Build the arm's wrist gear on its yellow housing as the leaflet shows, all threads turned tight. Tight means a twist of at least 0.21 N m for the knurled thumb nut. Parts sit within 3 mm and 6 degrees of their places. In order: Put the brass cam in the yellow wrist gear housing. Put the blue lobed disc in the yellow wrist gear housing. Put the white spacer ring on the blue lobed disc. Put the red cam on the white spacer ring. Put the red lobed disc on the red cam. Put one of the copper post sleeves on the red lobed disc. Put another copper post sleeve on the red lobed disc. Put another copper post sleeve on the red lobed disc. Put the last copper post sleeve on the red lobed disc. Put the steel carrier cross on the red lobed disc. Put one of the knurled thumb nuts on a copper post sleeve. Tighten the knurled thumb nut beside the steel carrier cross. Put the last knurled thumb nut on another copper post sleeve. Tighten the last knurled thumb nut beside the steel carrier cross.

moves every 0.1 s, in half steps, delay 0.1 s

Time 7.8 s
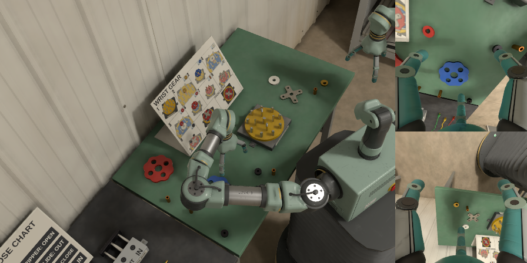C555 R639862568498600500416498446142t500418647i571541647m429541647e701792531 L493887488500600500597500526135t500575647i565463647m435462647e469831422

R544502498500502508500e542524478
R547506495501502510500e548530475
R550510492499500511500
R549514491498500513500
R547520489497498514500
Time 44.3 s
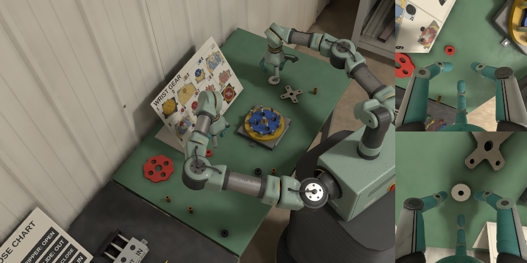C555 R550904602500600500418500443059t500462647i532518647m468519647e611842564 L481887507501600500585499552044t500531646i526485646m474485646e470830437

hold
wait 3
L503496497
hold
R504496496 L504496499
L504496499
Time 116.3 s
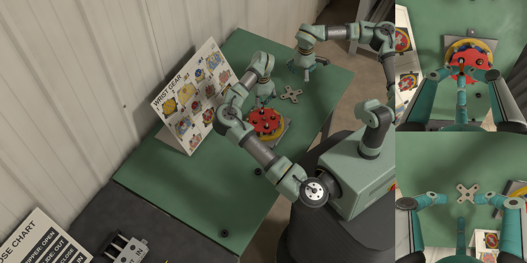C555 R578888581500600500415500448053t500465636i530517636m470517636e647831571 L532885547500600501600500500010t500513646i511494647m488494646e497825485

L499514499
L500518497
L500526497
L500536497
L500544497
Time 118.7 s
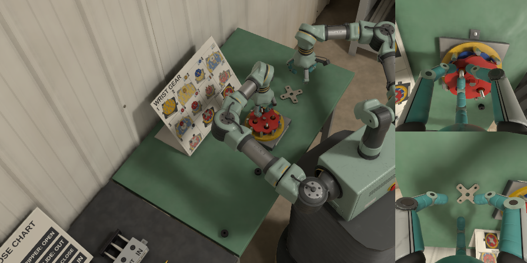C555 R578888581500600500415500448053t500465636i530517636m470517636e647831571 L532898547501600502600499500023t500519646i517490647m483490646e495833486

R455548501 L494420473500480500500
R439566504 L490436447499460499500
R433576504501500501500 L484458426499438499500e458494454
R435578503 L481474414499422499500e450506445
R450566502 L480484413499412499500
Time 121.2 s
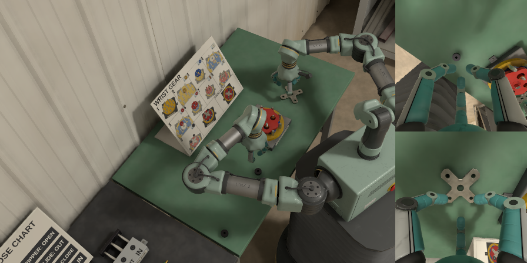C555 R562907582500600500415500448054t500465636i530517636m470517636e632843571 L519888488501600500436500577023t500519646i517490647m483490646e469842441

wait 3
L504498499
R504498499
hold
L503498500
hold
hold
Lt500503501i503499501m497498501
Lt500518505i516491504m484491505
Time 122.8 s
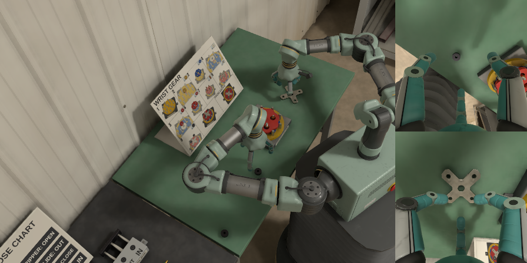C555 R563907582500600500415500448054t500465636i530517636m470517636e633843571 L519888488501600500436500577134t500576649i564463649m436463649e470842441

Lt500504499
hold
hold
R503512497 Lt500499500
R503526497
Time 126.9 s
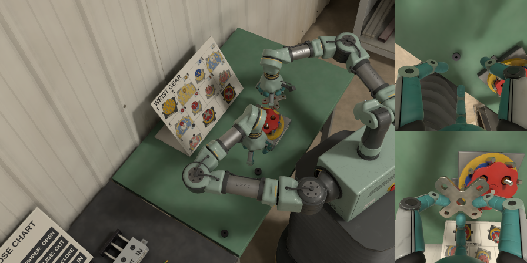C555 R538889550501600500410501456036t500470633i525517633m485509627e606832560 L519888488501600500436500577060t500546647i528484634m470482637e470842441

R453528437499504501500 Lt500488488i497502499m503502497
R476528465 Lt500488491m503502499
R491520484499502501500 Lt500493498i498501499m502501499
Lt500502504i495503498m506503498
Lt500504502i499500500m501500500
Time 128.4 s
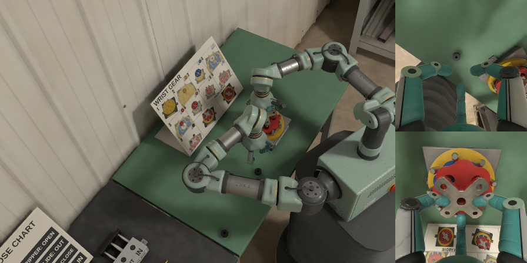C555 R530896540499600502411500455037t500470634i526516633m485509627e599837557 L519888488501600500436500577038t500527633i523486633m477487633e470842441

R504498499
hold
hold
R503496500
R501494501500502500500
hold
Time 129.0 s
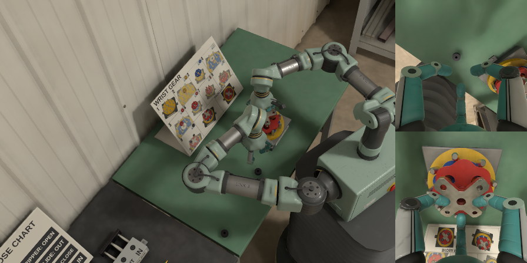C555 R530896540499600502410500456037t500469634i526516633m485509627e599837557 L519888488501600500436500577038t500527633i523486633m477487633e470842441

R501494499
hold
R503496494
hold
R506496495
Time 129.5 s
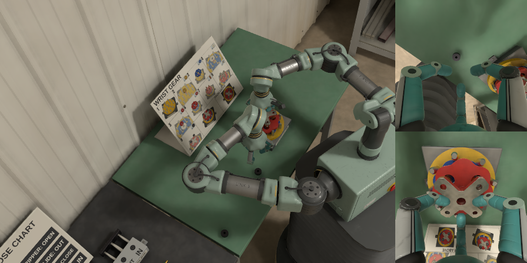C555 R530896540499600502410500456037t500469634i526516633m485509627e599837557 L519888488501600500436500577038t500527633i523486633m477487633e470842441

R507496496
R507494499
R507494502
R506494503
R503496503
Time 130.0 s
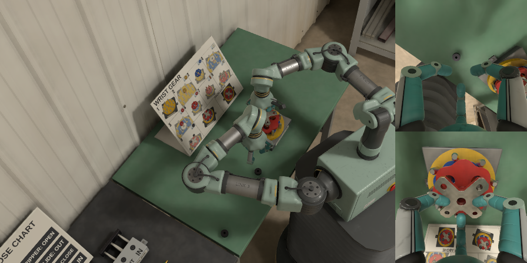C555 R531896540499600502410500456037t500470634i526516633m485509627e599837557 L519888488501600500436500577038t500527633i523486633m477487633e470842441

R500496503
R500496500
R500496497
R502498496
R504498496
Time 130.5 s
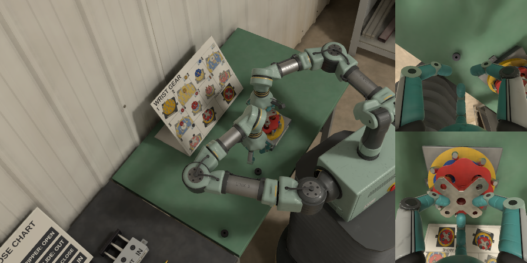C555 R530896540499600502410500456037t500469634i526516633m485509627e599837557 L519888488501600500436500577038t500527633i523486633m477487633e470842441

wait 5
R506496500
hold
hold
hold
R504506499
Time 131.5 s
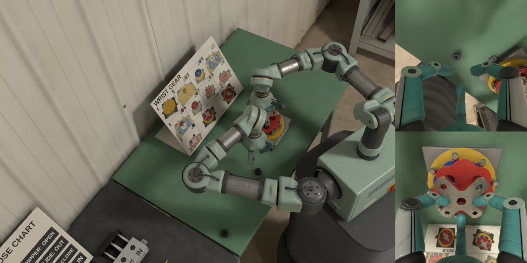C555 R531896540499600502410500456037t500470634i526516633m485509627e599838557 L519888488501600500436500577038t500527633i523486633m477487633e470842441

R504514499
R504518499
R503516500
R503512500
R504510499t500507496i494490496
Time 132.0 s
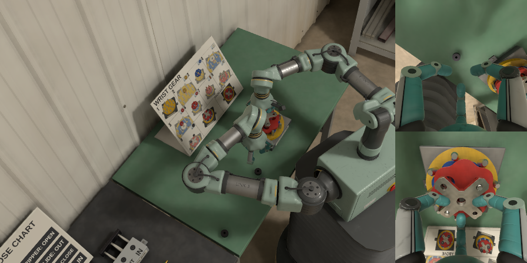C555 R531899540499600502410500456037t500470634i526516633m485509627e599840557 L519888488501600500436500577038t500527633i523486633m477487633e470842441

R504504499t500503499i498497499
R504498499t500499501i501500500m499500500
Rt500498503i502501500m498501500
Rt500497504i503502502m497502500
Rt500495506i504502504m496503500
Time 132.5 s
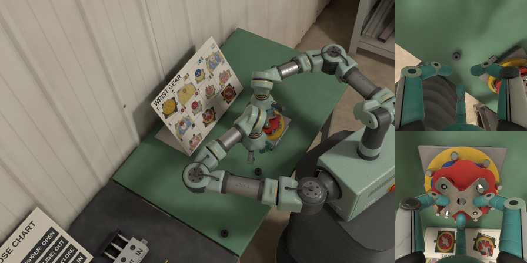C555 R531900540499600502410500456040t500468636i527517633m483509627e599840557 L519888488501600500436500577038t500527633i523486633m477487633e470842441

Rt500495505i504501505m489506508
Rt500497501i502500503m489506509
Rt500499497m491505507
Ri500499499m495503503
Rt500501497
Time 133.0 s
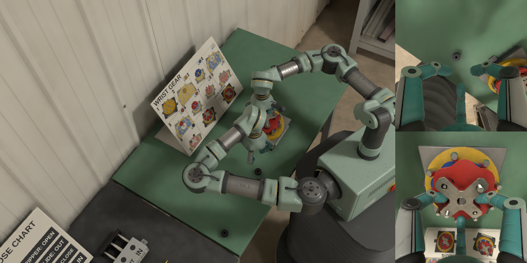C555 R531900540499600502410500456055t500464638i531519638m471516636e599840557 L519888488501600500436500577038t500527633i523486633m477487633e470842441

Rt500501499
Rm499501501
Rt500500501
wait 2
R503462500 L506518495500496503500
R507432502i500500501 L510542491500490503500
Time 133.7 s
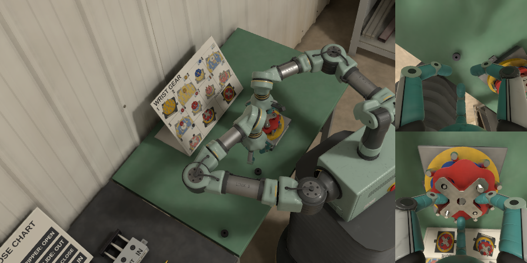C555 R531900540499600502410500456056t500464637i531518637m469518637e599840557 L519888488500600500436500576038t500527633i523486633m477487633e470842441

R528420515 L516576482500480500500
R558434534 L519598480500472500500
R592454557 L518594481500474500500
R618468573 L515574484500480500500
R633478584497502500500i500500499 L510542491
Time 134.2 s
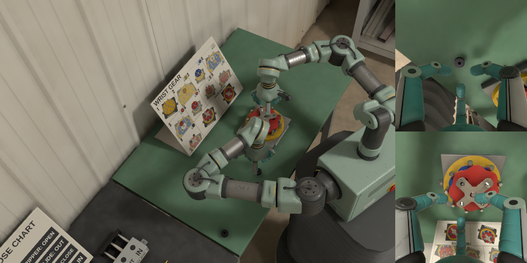C555 R541888548499600502410500456056t500465637i531518638m469518637e611832563 L522904485500600500425500566038t500527633i523486633m477487633e469854441

R642484587 L506520495
R642488587
R640492586499500499500
R635496583
R627500577
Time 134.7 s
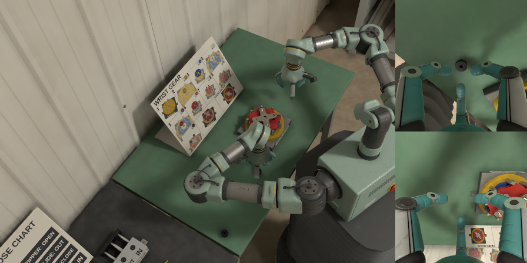C555 R568886565499600501410499457056t500465637i531518637m469518637e639831570 L522907484500600500424500565038t500527633i523486633m477487633e469856440

R603506563
R576510545499500499500
R545508526
L501498499
hold
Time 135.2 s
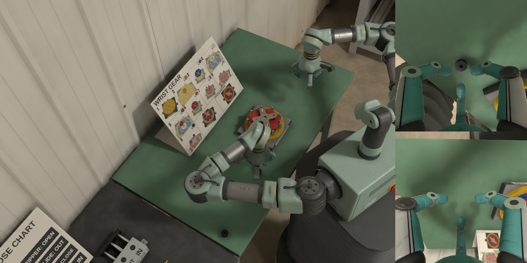C555 R582888575499600500410499457056t500465637i531518637m469518637e653832571 L522907485500600500424500565038t500527633i523486633m477487633e469856440

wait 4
R500498497
R497498497
hold
hold
hold
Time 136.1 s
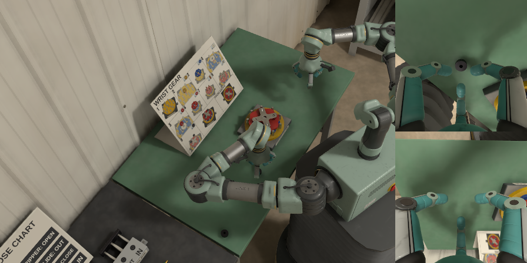C555 R582888575500600500410500457056t500465637i531518637m469518637e653832571 L522907485500600500424500565038t500527633i523486633m477487633e469856440

hold
L503510497
L503524497
L504540496
L504546496
L503542497
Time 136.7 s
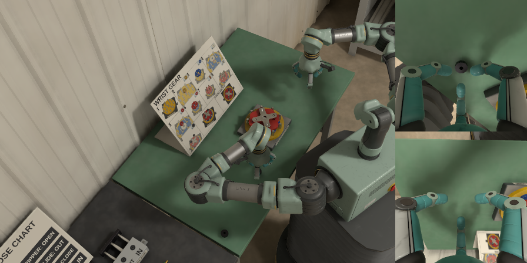C555 R582888575500600500410500457056t500465637i531518637m469518637e653832571 L523911484500600500424500565038t500527633i523486633m477487633e470859439

L502534496
L500522497
L500514497
L501506499
hold
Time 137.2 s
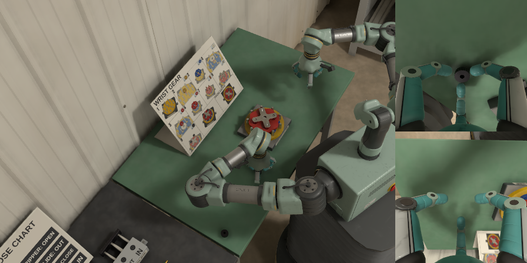C555 R582888575500600500410500457056t500465637i531518637m469518637e653832571 L523917484500600500424500565038t500527633i523486633m477487633e470862439

hold
Lt500496500i496502500m503502500
Lt500488500i489506500m510506500
L501498499m510506500
Lt500490500i495503500m506504500
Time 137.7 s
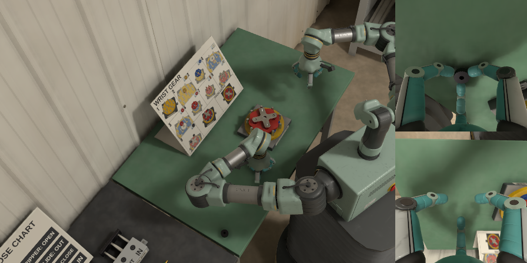C555 R582888575500600500410500457056t500465637i531518637m469518637e653832571 L523918484500600500424500565023t500519633i517490634m483490633e470862439

Lt500502498i497502497m502501497
Lt500498495i492505493m507504493
Lt500495494i487508490m512507491
Lt500492495
L501498499
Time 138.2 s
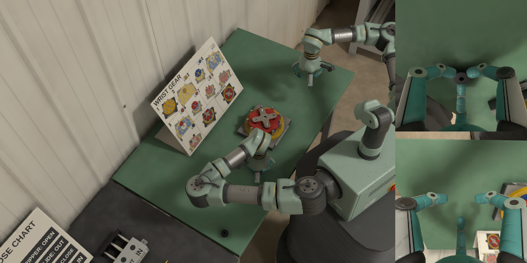C555 R582888575500600500410500457056t500465637i531518637m469518637e653832571 L523918484500600500424500565022t500520631i516491632m483491631e470862439

Li489506493
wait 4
L501484499
L503470500500496500500
L504448510500480500500
L509432524500460500500
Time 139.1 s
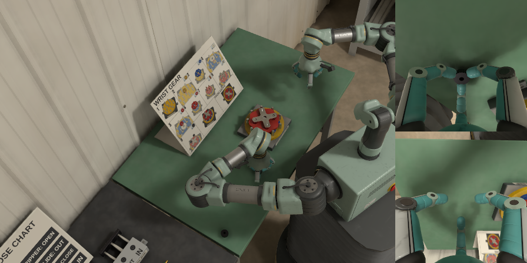C555 R582888575500600500410500457056t500465637i531518637m469518637e653832571 L523915484500600500423500564022t500520632i516491632m483491632e470861439

L515426543500440500500
L521430559500424500500i490507493
L524440568500414500500
L523450573500410500500
L523458573500408500500
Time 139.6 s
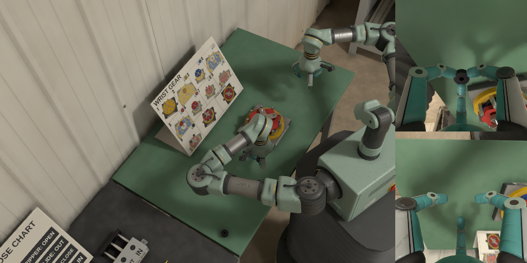C555 R582888575500600500410500457056t500465637i531518637m469518637e653832571 L526903494500600500403500525022t500520632i516491632m484491632e473857452

L525464572500408500500
L525468572500408500500
L525470572500408500500e535490568
L523470576501408501500e535480565
L525470578501408501500e535474563
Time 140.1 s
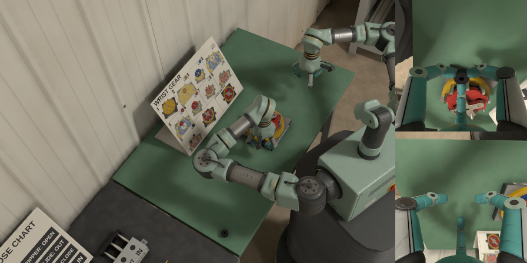C555 R582888575500600500410500457056t500465637i531518637m469518637e653832571 L530897509500600499407500463022t500520632i516491632m484491632e479856466

L526472582501412501500
L526474582501418501500
L522484575501432501500
L520492560501450499500
L512498537501470499500
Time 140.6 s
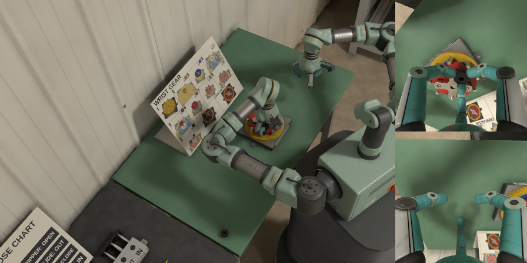C555 R582888575500600500410500457056t500465637i531518637m469518637e653832571 L534892525500600500440499420022t500520632i516491632m484491632e487853478

L506498519
hold
hold
L500498497
hold
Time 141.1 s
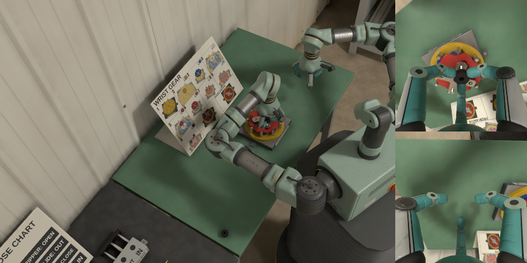C555 R582888575500600500410500457056t500465637i531518637m469518637e653832571 L535893529500600500448500415022t500520632i516491632m484491632e489853480

hold
hold
hold
L499498496
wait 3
L500502497499484501500
L500508497497468503500
L500514497497462503500i490508494m511506493
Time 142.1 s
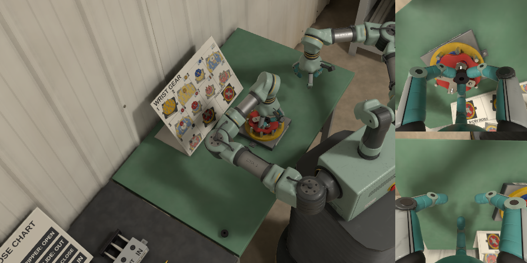C555 R582888575500600500410500457056t500465637i531518637m469518637e653832571 L535893528500600500451500413022t500520632i516491632m484491632e489854480

L500516497499466501500
L500514497
hold
L500506497
hold
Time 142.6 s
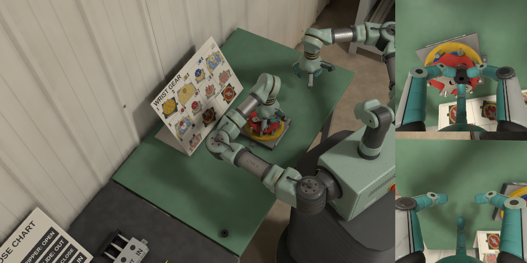C555 R582888575500600500410500457056t500465637i531518637m469518637e653832571 L535896528499600498467498406022t500520632i516492632m484491632e489857480

hold
hold
L500500494500544500500t500488493i484510488m516510488
L500500494500590500500t500487491i482511485m518511486
L499500496499628499500
